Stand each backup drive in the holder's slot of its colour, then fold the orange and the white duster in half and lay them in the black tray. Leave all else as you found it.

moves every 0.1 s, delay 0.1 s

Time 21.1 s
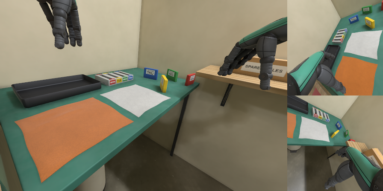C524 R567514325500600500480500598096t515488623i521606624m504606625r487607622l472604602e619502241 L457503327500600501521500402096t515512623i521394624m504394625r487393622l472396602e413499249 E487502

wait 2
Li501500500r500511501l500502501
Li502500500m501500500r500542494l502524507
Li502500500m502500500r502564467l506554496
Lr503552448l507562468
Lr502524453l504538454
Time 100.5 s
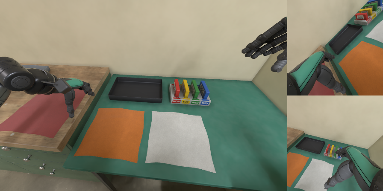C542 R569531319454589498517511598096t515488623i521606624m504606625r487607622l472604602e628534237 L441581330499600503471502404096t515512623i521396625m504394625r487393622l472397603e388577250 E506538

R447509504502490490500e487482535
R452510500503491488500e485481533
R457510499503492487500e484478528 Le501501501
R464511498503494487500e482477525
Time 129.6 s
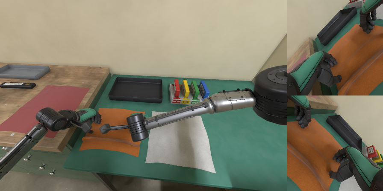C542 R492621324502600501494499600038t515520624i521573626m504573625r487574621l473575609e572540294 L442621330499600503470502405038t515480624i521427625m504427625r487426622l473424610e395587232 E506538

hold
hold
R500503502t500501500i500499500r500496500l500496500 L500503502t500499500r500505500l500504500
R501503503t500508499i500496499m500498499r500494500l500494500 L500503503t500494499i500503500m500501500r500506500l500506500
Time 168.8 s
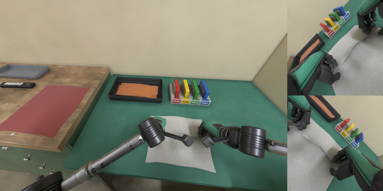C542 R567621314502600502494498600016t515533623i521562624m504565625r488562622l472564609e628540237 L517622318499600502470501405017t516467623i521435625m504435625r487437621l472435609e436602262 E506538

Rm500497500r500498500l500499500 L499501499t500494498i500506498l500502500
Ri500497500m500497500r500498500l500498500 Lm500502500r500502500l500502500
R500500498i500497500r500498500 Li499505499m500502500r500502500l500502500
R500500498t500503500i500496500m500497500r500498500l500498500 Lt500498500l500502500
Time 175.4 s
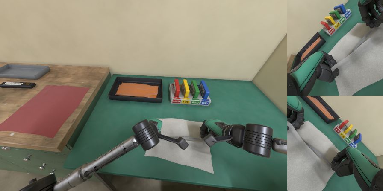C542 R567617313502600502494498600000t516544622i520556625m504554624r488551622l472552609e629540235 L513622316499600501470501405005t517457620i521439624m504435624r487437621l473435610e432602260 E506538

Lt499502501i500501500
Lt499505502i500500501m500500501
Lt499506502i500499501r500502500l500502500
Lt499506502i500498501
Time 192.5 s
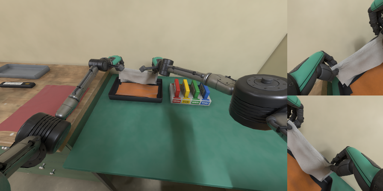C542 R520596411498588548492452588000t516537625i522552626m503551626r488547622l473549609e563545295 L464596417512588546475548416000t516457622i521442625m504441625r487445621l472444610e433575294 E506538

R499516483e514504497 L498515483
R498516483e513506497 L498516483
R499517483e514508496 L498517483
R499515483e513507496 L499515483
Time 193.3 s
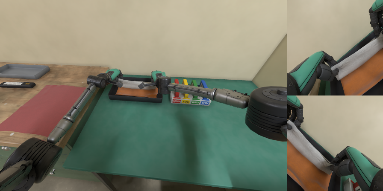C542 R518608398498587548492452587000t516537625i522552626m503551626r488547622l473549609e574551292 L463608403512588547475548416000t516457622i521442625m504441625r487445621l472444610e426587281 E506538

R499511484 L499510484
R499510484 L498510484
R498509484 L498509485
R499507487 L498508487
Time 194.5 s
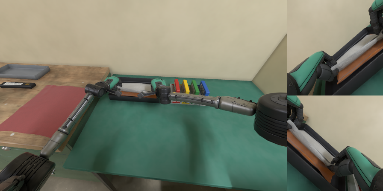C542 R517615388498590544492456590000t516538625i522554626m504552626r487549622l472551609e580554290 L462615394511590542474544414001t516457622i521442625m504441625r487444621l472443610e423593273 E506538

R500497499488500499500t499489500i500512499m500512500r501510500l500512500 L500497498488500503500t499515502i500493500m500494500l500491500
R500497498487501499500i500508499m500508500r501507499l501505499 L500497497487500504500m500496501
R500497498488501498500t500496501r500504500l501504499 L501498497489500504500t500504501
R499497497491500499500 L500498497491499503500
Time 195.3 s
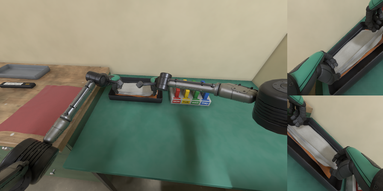C542 R517613385500598520492480598022t515528625i521565625m504566625r488566622l472568609e576546292 L462613390504598519473520406023t515472625i521435625m504434626r487434621l472433610e424587280 E506538

R499487493 L499488492
R499484493e506488500 L499484492
R499478492 L499478492
R499474490t500498499i500503500m500502500r500503500l500502500 L499473491t500502500i500498501m500498500r500497500l501497500
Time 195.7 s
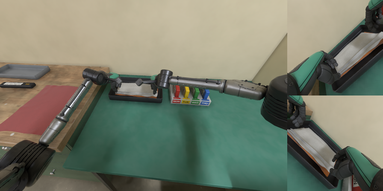C542 R516607382500598520492480598022t515528625i521565625m504566625r488566622l472568609e579543292 L461607387504598520473520406023t515472625i521435625m504434626r487434621l472433610e422587279 E506538

R499472485t500496499i500504500m500504500r500504500l500504500 L498471486t500504500i500496501m500496500r500496500l501496500
R498472480501500500500t500496500m500503500 L498472479501500500500
R498473471e516484494 L497472471i500498500m500498500
R497472465502500500500e518483492 L496472466502500499500
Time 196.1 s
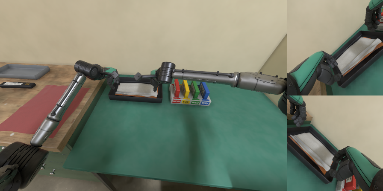C542 R516595374500598521492479597029t515525624i521569625m504569625r488569622l472571609e585537290 L460595380504598521473521406030t515475625i521431626m504431626r487431622l473429610e418587278 E506538

R497472463e518485491 L496473464
R497474465501500500500e515487492 L496475465501500500500e482499486
R497480473501500500500 L497479472501500500500
R497486481 L498486481
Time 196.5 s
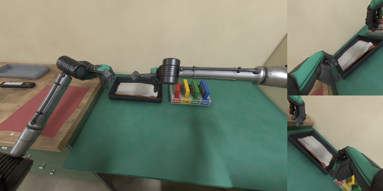C542 R514583360500597525492475597030t515524625i521569625m504569625r488570622l472572609e592531287 L459584365505597524473524407030t515476625i521431626m504431626r487430622l473429610e411587271 E506538

R499494490500500500500 L499493491500501500500
R500498497
L500500500
hold
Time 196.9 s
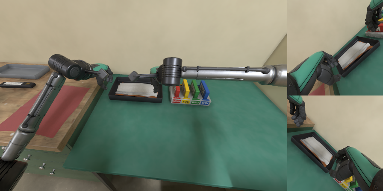C542 R514581356500597525492475596030t515524625i521569625m504569625r487570622l472572609e594529285 L458581361505597524473525407030t515476625i521431626m504431626r487430622l473429610e408587269 E506538

hold
hold
hold
hold
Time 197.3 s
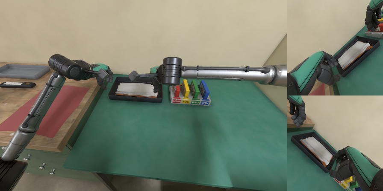C542 R514581356500597525492475597030t515524625i521569625m504569625r487570622l472572609e594529285 L458581361505597524472525407030t515476625i521431626m504431626r487430622l473429610e408587269 E506538

hold
hold
hold
hold
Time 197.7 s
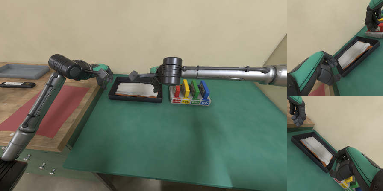C542 R514581356500597525492475597030t515524625i521569625m504569625r487570622l472572609e594529285 L458581361505597524472525407030t515476625i521431626m504431626r487430622l473429610e408587269 E506538

done
